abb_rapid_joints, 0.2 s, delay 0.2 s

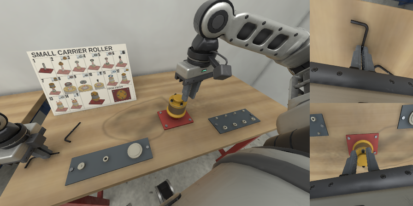R joints 101 73 -79 132 107 -104 -119, 305 -265 183, 0 0 -100, 0 100 0, 22. L joints 95 56 -110 107 87 -74 -54, 422 260 13, 0 1 -100, 97 -25 0, 4. Torso joints 361. Base. Camera 113 -37 417, 64 -32 -70, -45 -89 0
T_ROB_R: MoveAbsJ [100.6,72.8,-78.9,131.6,107.1,-103.5,-118.6], vmax, fine, tool0;
T_ROB_R: g_MoveTo 22.3;
T_ROB_L: MoveAbsJ [94.9,56.4,-110.3,107.2,87.3,-73.9,-53.7], vmax, fine, tool0;
T_ROB_L: g_MoveTo 4.5;
Set_torso [360.9];
Set_base [0.0,0.0,0.0];

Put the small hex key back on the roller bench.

T_ROB_L: g_MoveTo 27.7;
